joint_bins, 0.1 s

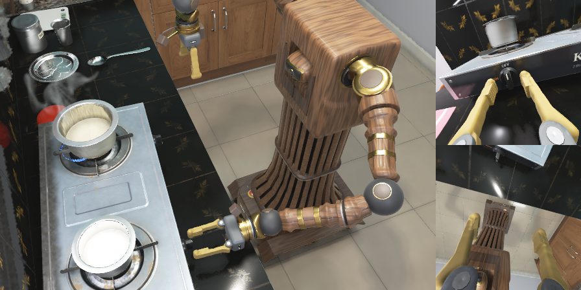R joints 149 -8 25 71 -7 -77 27, 494 -52 290, 0 0 -100, 0 -100 0, 100. L joints 61 65 94 89 123 -32 -42, 645 406 76, 100 -7 0, -7 -100 0, 45. Torso joints 332. Camera 768 872 1049, -24 -60 -77, -93 37 0

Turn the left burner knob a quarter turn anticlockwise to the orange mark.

128 128 128 128 128 128 128 255 129 127 128 126 128 129 129 115 128
